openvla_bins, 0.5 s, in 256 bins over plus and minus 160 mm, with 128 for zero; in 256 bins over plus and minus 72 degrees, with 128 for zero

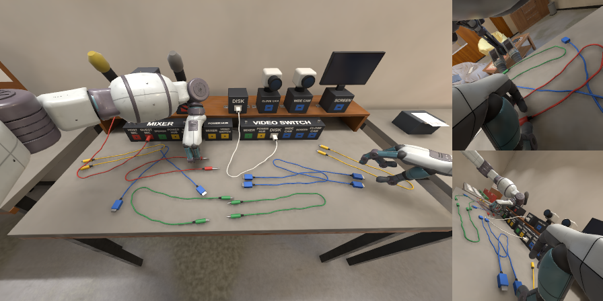R 502 69 519, -40 40 82, -69 -72 2, 40, tips 22 17 145, 22 100 147, 9 54 93. L -129 22 634, 0 70 72, -5 -71 70, 12, tips 24 -35 133, 26 -81 135, 9 -54 93. Base. Head 0 45. Camera 480, 0 -71 -71

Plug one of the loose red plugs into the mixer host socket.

128 128 128 128 128 128 85 128 128 128 128 128 128 128 128 128 127 141 136 128 128 128 26 128 127 128 128 128 128 128 128 128 128 128 128 128 128
